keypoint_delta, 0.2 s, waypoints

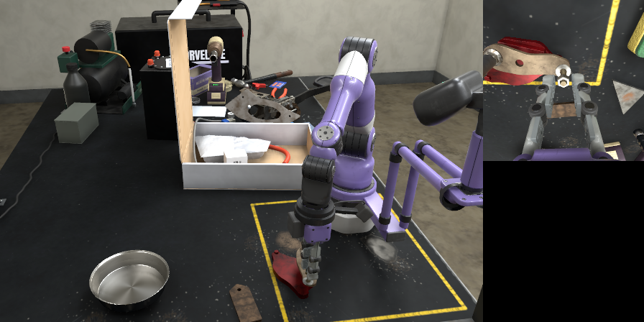R 125 578 653, 0 100 0, 21 0 -98, 19. Camera 658, 0 48 88, 100 0 0

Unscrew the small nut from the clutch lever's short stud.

R500500500518501509482501492
